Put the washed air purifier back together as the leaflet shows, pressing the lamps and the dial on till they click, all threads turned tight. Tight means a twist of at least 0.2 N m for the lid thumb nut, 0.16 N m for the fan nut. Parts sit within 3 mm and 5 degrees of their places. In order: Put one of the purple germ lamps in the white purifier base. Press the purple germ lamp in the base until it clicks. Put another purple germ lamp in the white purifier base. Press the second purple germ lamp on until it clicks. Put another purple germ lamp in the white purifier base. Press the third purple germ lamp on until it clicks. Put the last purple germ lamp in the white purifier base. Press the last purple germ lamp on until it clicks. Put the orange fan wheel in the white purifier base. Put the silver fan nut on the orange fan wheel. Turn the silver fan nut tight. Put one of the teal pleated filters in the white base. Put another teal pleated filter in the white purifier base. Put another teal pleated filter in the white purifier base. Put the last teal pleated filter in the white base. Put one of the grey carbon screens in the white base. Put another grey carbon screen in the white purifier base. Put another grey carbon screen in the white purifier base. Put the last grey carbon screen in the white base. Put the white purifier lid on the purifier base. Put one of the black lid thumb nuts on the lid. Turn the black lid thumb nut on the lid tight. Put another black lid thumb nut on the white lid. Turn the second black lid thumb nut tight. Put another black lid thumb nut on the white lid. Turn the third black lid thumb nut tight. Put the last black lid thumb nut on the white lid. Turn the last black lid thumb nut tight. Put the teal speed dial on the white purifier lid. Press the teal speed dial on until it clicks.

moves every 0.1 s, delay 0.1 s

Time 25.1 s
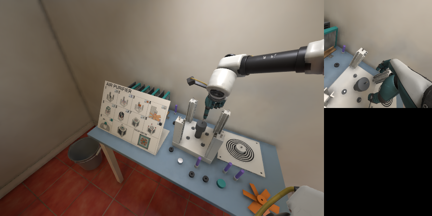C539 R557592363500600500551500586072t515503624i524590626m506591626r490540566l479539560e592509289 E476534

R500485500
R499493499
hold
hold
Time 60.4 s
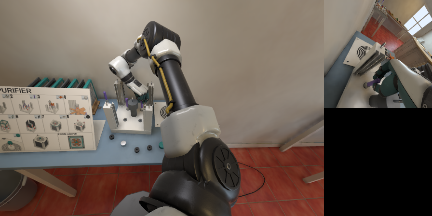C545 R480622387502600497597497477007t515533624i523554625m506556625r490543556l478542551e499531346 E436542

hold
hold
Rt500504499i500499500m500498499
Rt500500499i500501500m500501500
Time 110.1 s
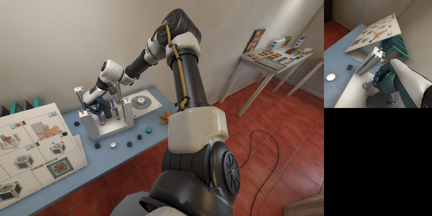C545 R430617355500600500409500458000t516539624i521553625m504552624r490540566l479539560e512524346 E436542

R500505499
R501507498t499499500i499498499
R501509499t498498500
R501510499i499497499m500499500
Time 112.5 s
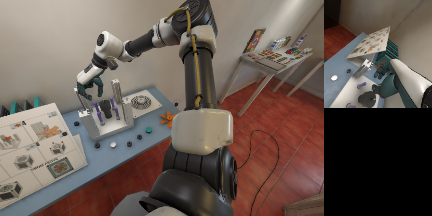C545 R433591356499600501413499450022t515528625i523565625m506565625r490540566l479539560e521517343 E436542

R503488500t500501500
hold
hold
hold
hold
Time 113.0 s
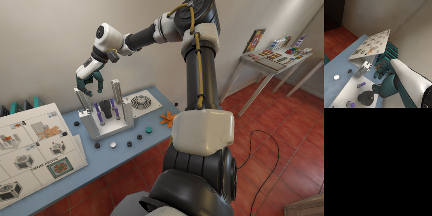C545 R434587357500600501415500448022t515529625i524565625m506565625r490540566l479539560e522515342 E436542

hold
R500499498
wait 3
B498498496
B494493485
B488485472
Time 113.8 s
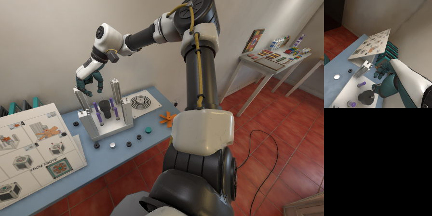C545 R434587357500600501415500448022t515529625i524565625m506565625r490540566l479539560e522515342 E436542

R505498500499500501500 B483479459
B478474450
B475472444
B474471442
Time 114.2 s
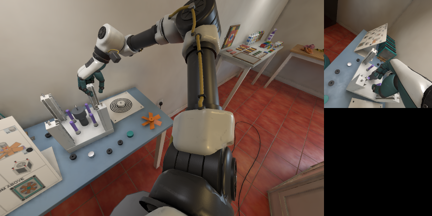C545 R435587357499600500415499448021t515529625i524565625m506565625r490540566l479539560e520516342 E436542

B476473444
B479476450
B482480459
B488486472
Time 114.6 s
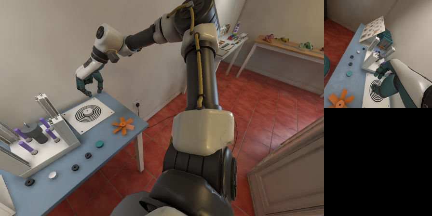C545 R434587356499600500415499448022t515529625i524565625m506565625r490540566l479539560e518515341 E436542

B494492485
hold
hold
hold
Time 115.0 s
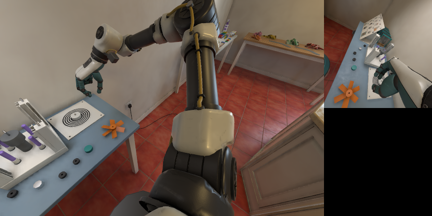C545 R434587356499600500415499448022t515529625i524565625m506565625r490540566l479539560e522515342 E436542

hold
hold
hold
hold
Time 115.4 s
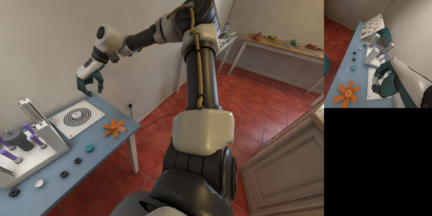C545 R434587357499600500415499448022t515529625i524565625m506565625r490540566l479539560e522516342 E436542

hold
R500499498
R502504498500499500500
R504511499500497500500
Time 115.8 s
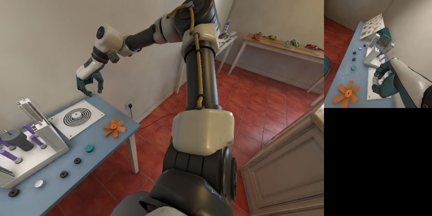C545 R434587357499600500415499447022t515529625i524565625m506565625r490540566l479539560e522516342 E436542

R506523499500496500500
R508534499500494500500
R510542498500493500500
R511545498501493500500
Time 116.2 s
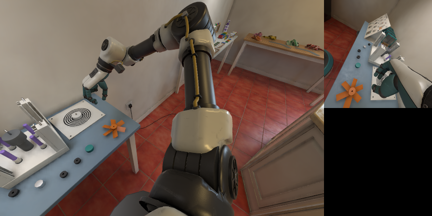C545 R437600357500600499419499441022t515529625i524565625m506565625r490540566l479539560e521520344 E436542

R511547498501493500500
R511546499500493500500
R509542499500493500500
R508538498501494500500
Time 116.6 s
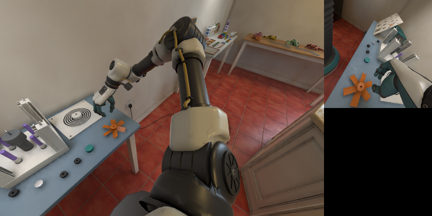C545 R441620357500600499426499433022t515529625i524565625m506565625r490540566l479539560e518528347 E436542

R505527498501496500500
R503515499
R501506499
hold
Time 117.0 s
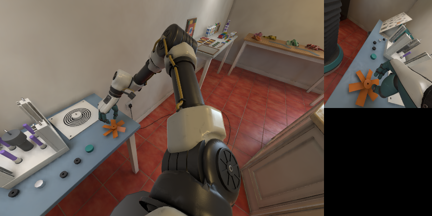C545 R443631356500600500429500429022t515529625i524565625m506565625r490540566l479539560e512532348 E436542

hold
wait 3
R501497499
hold
hold
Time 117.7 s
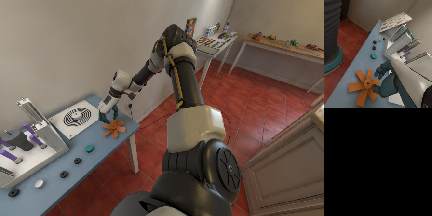C545 R443632356500600500429500429022t515529625i524565625m506565625r490540566l479539560e512533348 E436542

hold
Rt500499500i500502500
Rt500490501i499512502m499492494
Rt500476502i497526502m499480476
Rt500466500i493534499m500479459
Rt501470497i493527496m501489463
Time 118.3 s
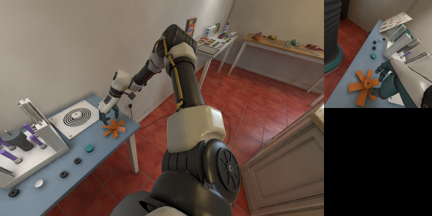C545 R443632357500600500429500429040t515512627i522585628m505549609r490540566l479539560e512533348 E436542

Ri495514496m501499477
Rt500492498m501500490
Rm500500495
Rm500500497
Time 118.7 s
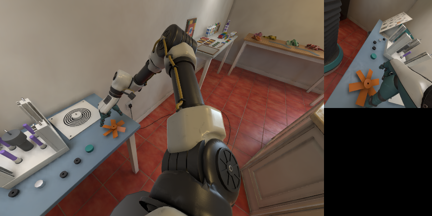C545 R443632356500600500429500429070t515488623i516603625m506543576r490540566l479539560e512533348 E436542

hold
Rt500512502i499488501
R500499499t500516502
R500501499t500514501i500488500
R501502498t500510499i500491499
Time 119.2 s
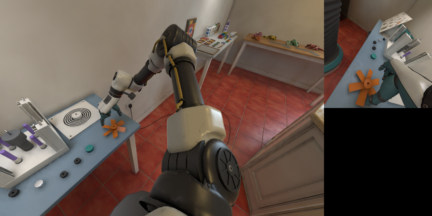C545 R443632357500600500429500429055t515498625i515593626m506544574r490540566l479539560e512533348 E436542

R501502498t500509500i500490500
R501502499i500495500
R500502499t500505500i500495500m500500499r500500499
R500502499i500496500m500499500r499500500
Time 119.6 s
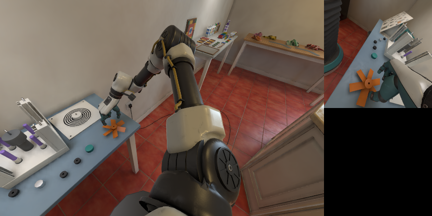C545 R443633356500600500429500429038t515510625i515582626m506544574r490540566l479539560e511533349 E436542

R500503498t500502500m500500501r499500500
R501503498t500503500m500500501r500500501
R501502498i500496500m500501500r501500500
R501502499t501508499i501490499m500500497r500501498l500500498
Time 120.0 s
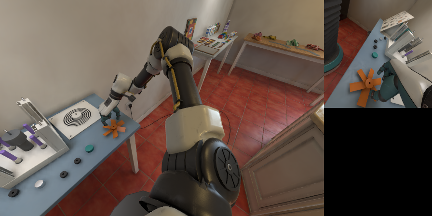C545 R443635356500600500429500429033t515513625i515578625m506543575r490540566l478539560e510534349 E436542

R500502499t500502500i500498500m500500499r500500499l501500500
R500502499t500499500i500504500m500500501r500500501
R500502498l500500501
R501502498m500500501
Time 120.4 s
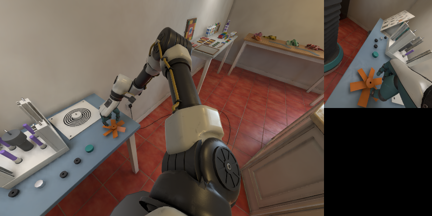C545 R443637356500600500429500429027t515517624i515575625m506543574r490540565l479539559e509535349 E436542

R501502498
R501502499
R500506499
R500512499
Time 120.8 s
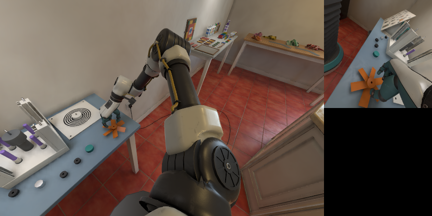C545 R443639356500600500429500429030t515515624i515578625m506544575r490540566l478539560e508535349 E436542

R501515498
R501514498
R500509499
hold
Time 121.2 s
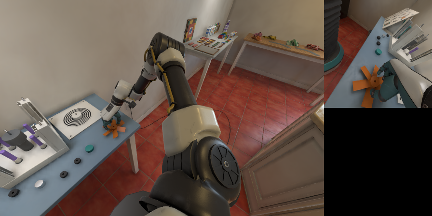C545 R443645356500600500429500429031t515515624i515578625m506544575r490540566l478539560e504538349 E436542

R501499499
hold
hold
Rt500506500i500495500
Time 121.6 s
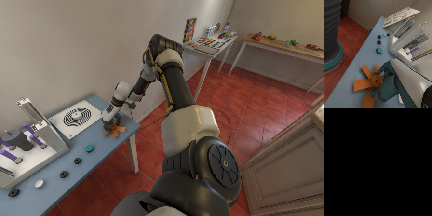C545 R443646356500600500429500429031t515515624i515578625m506544575r490540566l478539560e503539349 E436542

hold
Ri500495500
Rt500504500i500495500
Rt500504500i500495500
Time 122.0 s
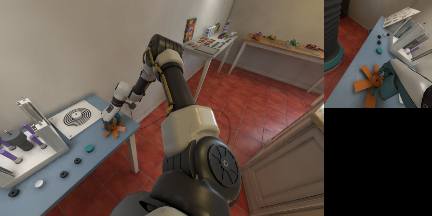C545 R443647356500600500429500429023t515520624i515574625m506543574r490540566l478539560e503539349 E436542

Rt500504500i500495500
Rt500505500i500495500
Rt500502499i500497499
Rt500507498i501492498m500500498r500500498l501500499
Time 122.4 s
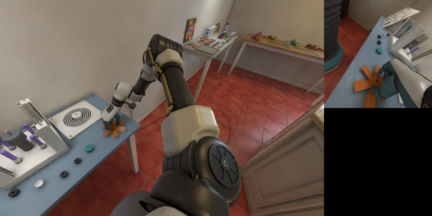C545 R443646356500600500429500429018t515523625i515570626m506543574r490540566l478539560e503539349 E436542

Rt501513497i502487497m500500497r500500497l501500497
Rt501514497i502487497m500500497r500500497
Rt501514497i501487497m500500497r500500497l501500497
Rt501514497m500500497r500500497
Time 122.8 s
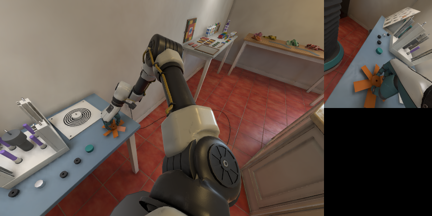C545 R443646356500600500429500429016t515525624i516568625m506544572r490540564l479539557e503539349 E436542

Ri501486497m500500497r500500497l500500498
Rt501515496i502486496m500500497r500500497l500500498
hold
Rm500500497r500501497l500501498
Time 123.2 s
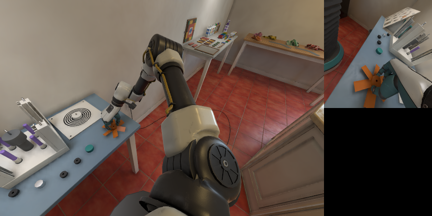C545 R443646356500600500429500429016t515525624i515568625m506544568r490540560l479539555e503539349 E436542

hold
R500494499t501514497m500500497l500501498
R500488499m500501498r499501499
R499476502500502500500
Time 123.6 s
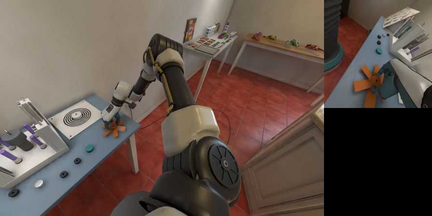C545 R443645356500600500429500429016t515525624i516568625m506544564r490541557l479540552e504538349 E436542

R497463507500506500500
R494454513500509500500m500501499r500501499l500501499
R492451518500512500500
R490449521500513500500
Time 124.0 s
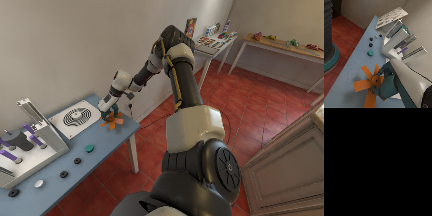C545 R441630361500600500422500437016t515525624i516567625m506545563r490542557l478541551e511533348 E436542

R490450522500513500500
R490450522500513500500
R490450522500513500500
R490450522500513499500
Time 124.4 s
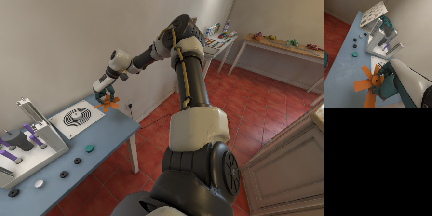C545 R436609371500600500411500453017t515525624i516567625m506545563r490542556l478542551e516527347 E436542

R490450522500513499500
R489451521500513500500
R490454519500512500500
R493463515500510500500
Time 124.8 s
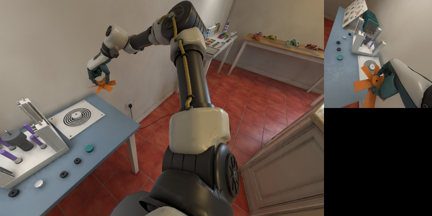C545 R432588381500600500404500471017t515525624i516567625m506545563r490542556l478542551e515520344 E436542

R496474510500508500500
R498486504500505500500
hold
hold
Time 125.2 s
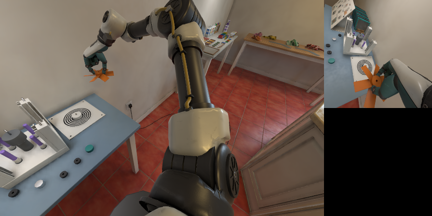C545 R430579385500600500402500481017t515525624i516567625m506545563r490542556l478542551e512517343 E436542

hold
hold
hold
R501499498
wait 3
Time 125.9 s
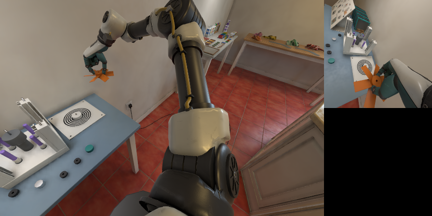C545 R430580385500600500402500481017t515525624i516567625m506545563r490542556l478542551e513517343 E436542

B500503501
B501511504
B502523508
R498496495501500500500 B503535513
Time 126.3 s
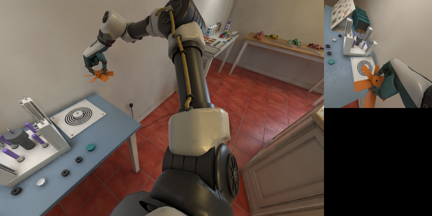C545 R430580385500600499402500481017t515525624i516567625m506545563r490542556l478542551e512517342 E436542

R498496494 B504546517
B504554519
B504560521
B505562523
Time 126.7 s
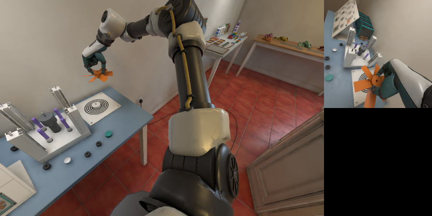C545 R430579384500600500402500481017t515525624i516567625m506545563r490542556l478542551e515516344 E436542

B505562523
Rt502515496r500501499 B504561522
B504557521
B504550519
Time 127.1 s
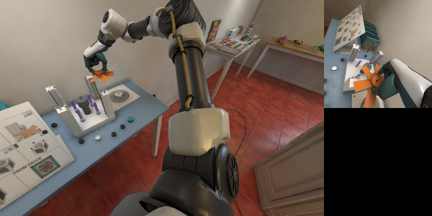C545 R430580385500600500402500481016t515525624i516567625m506545563r490543556l478542551e516517345 E436542

B503542516
B502532512
B502520507
hold
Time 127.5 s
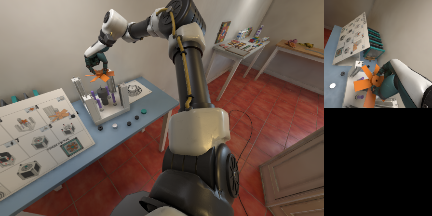C544 R431580386500600500402500481016t516525624i516568625m506545563r490543556l478542551e515517345 E436542

hold
hold
hold
hold
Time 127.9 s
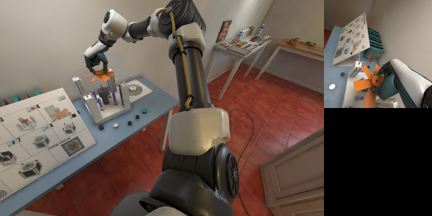C545 R430580386500600500402500481016t516525624i516568625m506545563r490543556l478542551e513517342 E436542

hold
hold
hold
hold
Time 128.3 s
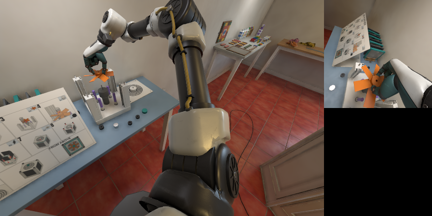C545 R430579385500600500402500481016t516525624i516568625m506545563r490543556l478542551e513517343 E436542

R500500500500502500500
R497502502500504500500
R494509507500507500500
R491516513501510500500
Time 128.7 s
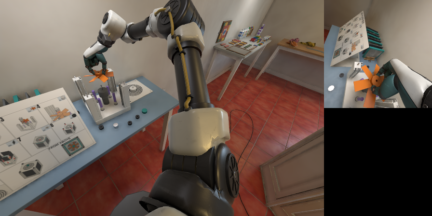C545 R429581387500600500401500485016t516525624i516568625m506545563r490543556l478542551e512517343 E436542

R488523518501513500500
R486525521500514501500
R488525518500513501500
R491523514501511500500
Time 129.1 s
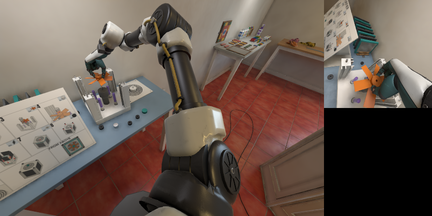C545 R424592395500600499400500504016t516525624i516568625m506545563r490543556l478542551e505522344 E436542

R495516507501507500500
R499510502
R501504499500502501500
hold
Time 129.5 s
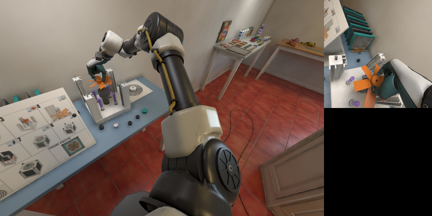C545 R422599398500600500401500513016t516525624i516568625m506545563r490543556l478542551e500526344 E436542

R501498498501500500500
hold
hold
hold
hold
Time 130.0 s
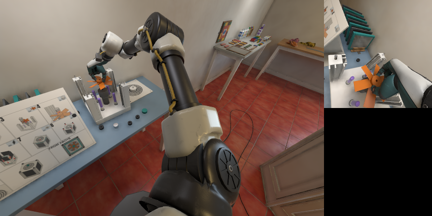C545 R422599398500600500401500513016t516525624i516568625m506545563r490543556l478542551e501526345 E436542

R501497498
hold
R500497498
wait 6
R502499498
R502501497
R502502497
